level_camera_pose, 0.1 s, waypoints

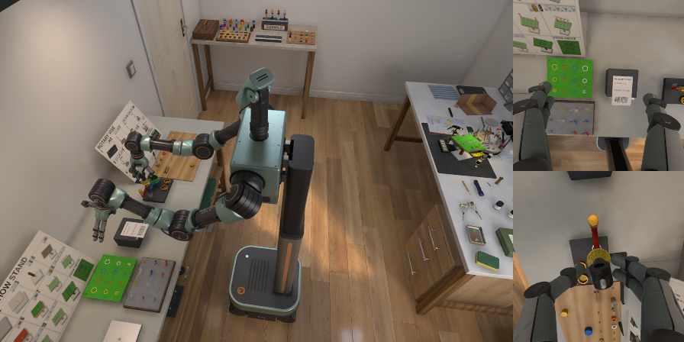R -575 1204 1020, -7 100 -6, -98 -6 19, 39, tips 0 -29 146, 12 27 147, -12 28 147. L -616 1096 681, -29 96 4, 14 0 99, 126, tips 0 75 145, 12 -74 147, -12 -74 147. Base. Camera 1384, 0 75 66, 100 0 0
R356801505493600494402494519039t500500500i500500500m500500500 L346774420471596504514500599126t500500500i500500500m500500500 B500500500

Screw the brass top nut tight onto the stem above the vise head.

R356796505493600493402494518040i500500499m500501500 L346774420472596504514500599126 B500501500
